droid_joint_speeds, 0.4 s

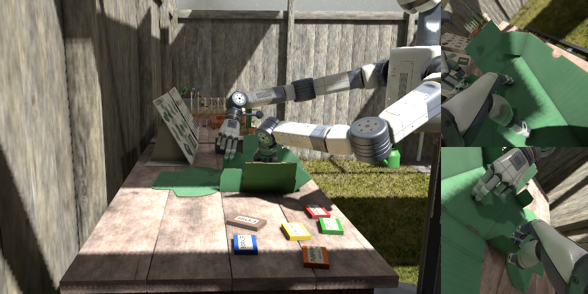R joints 74 28 -80 54 108 -58 -75, 695 -152 64, 21 -2 -98, 8 100 -1, 18, tips 15 31 124, 24 64 125, 7 63 125, -10 40 66, -22 39 60. L joints 59 21 -69 72 91 -64 -56, 562 0 14, 1 -3 -100, 8 100 -3, 96, tips 15 14 122, 23 -106 124, 6 -110 125, -10 -40 66, -21 -39 60. Torso joints 659. Base. Camera 789 1378 428, -4 -98 -21, -100 4 0

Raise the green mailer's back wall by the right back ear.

[-0.02, -0.01, 0.01, -0.02, 0.00, 0.01, -0.02, 0.95, 0.000, 0.012, 0.000, 0.000, -0.015, 0.000, 0.000, -0.016, 0.000, 0.000, 0.000, 0.000, 0.000, 0.000, 0.000, 0.00, 0.00, 0.00, 0.00, 0.00, 0.00, 0.00, 0.05, 0.000, -0.003, 0.001, 0.000, 0.000, 0.000, 0.000, 0.006, 0.001, 0.000, 0.000, 0.000, 0.000, 0.000, 0.000, 0.000, 0.000, 0.000, 0.000]
